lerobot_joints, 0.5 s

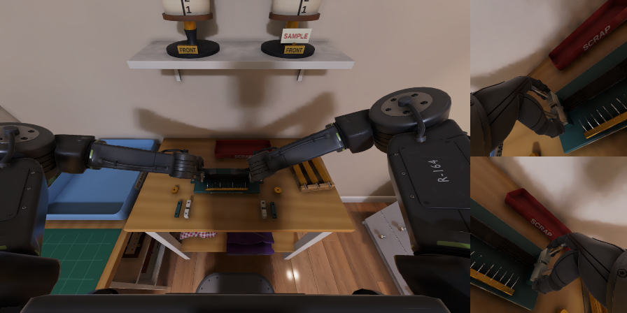R joints 100 22 -129 112 44 -64 116, 498 -70 62, 0 0 -100, 100 -10 0, 61, tips 13 4 105, 20 82 105, 5 74 105, -8 34 55, -18 33 50. L joints 92 41 -120 117 37 -66 102, 498 143 62, 0 0 -100, -100 -10 0, 61, tips 13 -4 104, 20 -81 105, 5 -75 105, -8 -33 55, -18 -33 50. Torso joints 718. Base. Head 0 49. Camera 133 1 585, 66 0 -75, 0 -100 0
{"right_j1.pos": 100.4, "right_j2.pos": 22.4, "right_j3.pos": -129.2, "right_j4.pos": 112.5, "right_j5.pos": 43.5, "right_j6.pos": -64.2, "right_j7.pos": 116.2, "right_grip.pos": 76, "right_thumb_x.pos": 12.8, "right_thumb_y.pos": 4.4, "right_thumb_z.pos": 104.5, "right_index_x.pos": 20.0, "right_index_y.pos": 82.0, "right_index_z.pos": 105.4, "right_middle_x.pos": 5.4, "right_middle_y.pos": 74.0, "right_middle_z.pos": 105.5, "right_ring_x.pos": -8.4, "right_ring_y.pos": 33.7, "right_ring_z.pos": 55.1, "right_little_x.pos": -17.6, "right_little_y.pos": 33.0, "right_little_z.pos": 49.7, "left_j1.pos": 92.5, "left_j2.pos": 41.2, "left_j3.pos": -120.3, "left_j4.pos": 117.2, "left_j5.pos": 36.7, "left_j6.pos": -66.0, "left_j7.pos": 102.0, "left_grip.pos": 76, "left_thumb_x.pos": 12.5, "left_thumb_y.pos": -4.3, "left_thumb_z.pos": 104.3, "left_index_x.pos": 20.1, "left_index_y.pos": -81.0, "left_index_z.pos": 104.9, "left_middle_x.pos": 5.2, "left_middle_y.pos": -75.0, "left_middle_z.pos": 105.1, "left_ring_x.pos": -8.3, "left_ring_y.pos": -33.5, "left_ring_z.pos": 55.4, "left_little_x.pos": -17.9, "left_little_y.pos": -32.7, "left_little_z.pos": 49.6, "t1.pos": 717.9, "forward.pos": 0.0, "left.pos": 0.0, "turn_left.pos": 0.0, "pan.pos": 0.1, "tilt.pos": 48.8}

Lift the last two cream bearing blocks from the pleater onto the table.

{"right_j1.pos": 100.3, "right_j2.pos": 22.4, "right_j3.pos": -129.2, "right_j4.pos": 112.4, "right_j5.pos": 43.4, "right_j6.pos": -64.1, "right_j7.pos": 116.3, "right_grip.pos": 65, "right_thumb_x.pos": 12.5, "right_thumb_y.pos": 5.3, "right_thumb_z.pos": 104.7, "right_index_x.pos": 19.8, "right_index_y.pos": 72.2, "right_index_z.pos": 105.2, "right_middle_x.pos": 5.1, "right_middle_y.pos": 72.6, "right_middle_z.pos": 105.7, "right_ring_x.pos": -8.4, "right_ring_y.pos": 33.7, "right_ring_z.pos": 54.8, "right_little_x.pos": -17.8, "right_little_y.pos": 33.1, "right_little_z.pos": 49.8, "left_j1.pos": 92.5, "left_j2.pos": 41.1, "left_j3.pos": -120.3, "left_j4.pos": 117.1, "left_j5.pos": 36.7, "left_j6.pos": -65.9, "left_j7.pos": 101.9, "left_grip.pos": 36, "left_thumb_x.pos": 15.9, "left_thumb_y.pos": -45.4, "left_thumb_z.pos": 94.7, "left_index_x.pos": 19.1, "left_index_y.pos": -57.1, "left_index_z.pos": 104.7, "left_middle_x.pos": 5.2, "left_middle_y.pos": -54.9, "left_middle_z.pos": 102.1, "left_ring_x.pos": -8.3, "left_ring_y.pos": -33.5, "left_ring_z.pos": 52.4, "left_little_x.pos": -17.1, "left_little_y.pos": -33.8, "left_little_z.pos": 46.7, "t1.pos": 717.8, "forward.pos": 0.1, "left.pos": 0.0, "turn_left.pos": 0.0, "pan.pos": 0.2, "tilt.pos": 48.8}
